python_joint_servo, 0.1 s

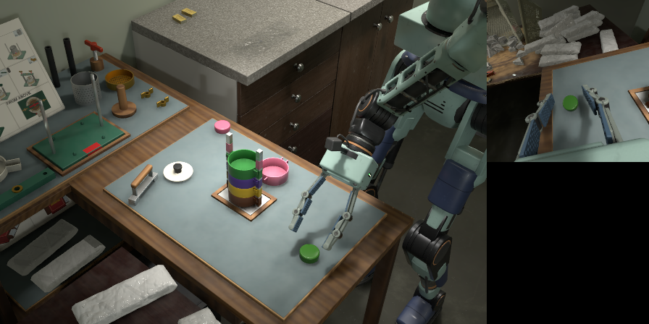R joints -46 74 -33 127 -4 -63 -139, 546 101 78, 75 16 -64, 21 -98 0, 68. Torso joints 397. Base. Camera 1164 635 955, -48 -59 -65, -78 63 0
arm.servo_j([-0.811, 1.294, -0.578, 2.208, -0.076, -1.096, -2.428])
arm.gripper.move(0.068)
torso.move(0.397)
base.move(0.000, 0.000, 0.000)

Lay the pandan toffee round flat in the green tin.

arm.servo_j([-0.823, 1.299, -0.568, 2.203, -0.048, -1.084, -2.428])
